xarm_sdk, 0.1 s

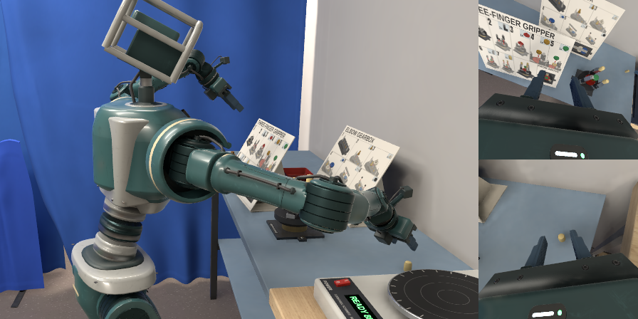R 593 -341 89, 75 13 -65, 17 -99 0, 46. L 442 279 366, 70 -13 -70, -17 -99 1, 50. Base. Camera -377 -1155 580, 49 84 -23, 87 -50 3
right.set_servo_cartesian([593.3, -341.1, 88.8, 179.9, -49.1, 9.9])
right.set_gripper_position(353)
left.set_servo_cartesian([441.8, 279.4, 365.9, 179.0, -45.4, -8.8])
left.set_gripper_position(383)
base.move(0.0, 0.0, 0.0)

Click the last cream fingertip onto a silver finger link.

right.set_servo_cartesian([596.1, -342.1, 56.7, 179.3, -49.4, 10.3])
left.set_servo_cartesian([441.7, 279.3, 366.0, 179.0, -45.4, -8.8])
base.move(0.0, -0.1, 0.0)
